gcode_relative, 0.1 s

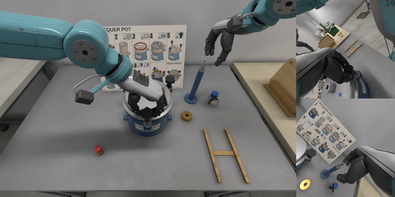R 558 -211 1034, 1 0 -100, 99 16 1, 42, tips 15 18 124, 21 75 125, 4 75 126. L 394 2 960, 0 0 -100, 0 100 0, 29, tips 15 -24 124, 21 -68 125, 4 -68 125. Base. Head 0 50. Camera 178 0 1279, 64 0 -77, 0 -100 0

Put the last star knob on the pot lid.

T1 G91 G1 X0.0 Y0.0 Z0.0 A0.0 B0.0 C0.0 S42.4
T2 G91 G1 X0.0 Y0.0 Z-2.1 A0.0 B0.0 C0.0 S13.8
